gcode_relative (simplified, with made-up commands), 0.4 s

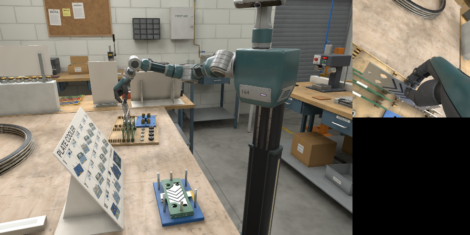R 256 -687 182, -16 9 -98, 75 -64 -17, 0, tips 15 42 124, 23 54 125, 7 54 125, -10 42 56, -22 42 51. Base. Camera 1009 478 545, -67 -67 -32, -71 71 0

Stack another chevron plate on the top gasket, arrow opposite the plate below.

G91 G1 X37.9 Y86.3 Z-1.1 A5.3 B7.3 C1.0 S0.0
